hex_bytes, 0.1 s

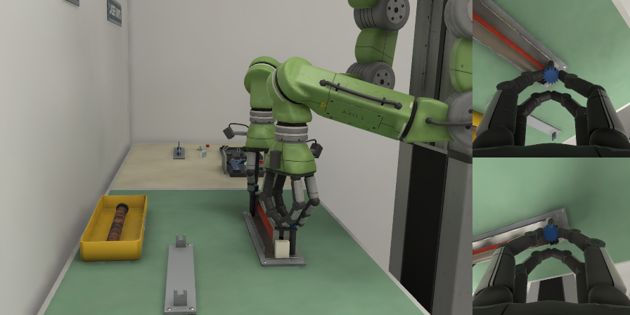R 64 294 1161, 0 100 0, 17 0 98, 17, tips 19 -17 146, 18 16 146, -18 5 142, -18 -5 142. L 103 295 914, 0 100 0, 69 0 -72, 17, tips 19 16 146, 18 -17 146, -18 -5 142, -18 5 142. Base. Camera 377, 0 19 98, 100 -2 0

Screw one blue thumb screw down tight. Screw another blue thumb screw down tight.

80A7CF8008017FBADAFC38008008008008008008008008008008008008067CE8007FE7FDACDFC5800800800800800800800800800800800800800800800
